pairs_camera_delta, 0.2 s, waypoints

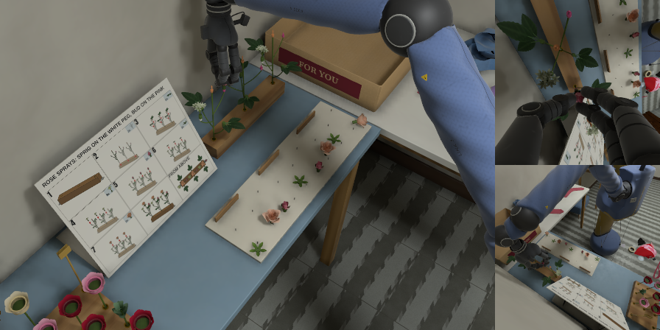R -67 -229 1394, 1 78 63, 51 54 -67, 2, tips 0 -13 177, 15 15 178, -15 7 177. Base. Camera 1183, 0 -62 -78

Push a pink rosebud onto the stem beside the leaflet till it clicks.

position x=+0 y=+0 z=+2 rotation rx=-1.9 ry=+1.0 rz=-0.8 grip=-1 thumb thumb_x=+0 thumb_y=+3 thumb_z=-1 index index_x=+0 index_y=-7 index_z=-2 middle middle_x=+0 middle_y=-1 middle_z=+0 | base forward=+0 left=+0 turn_left=+0.1
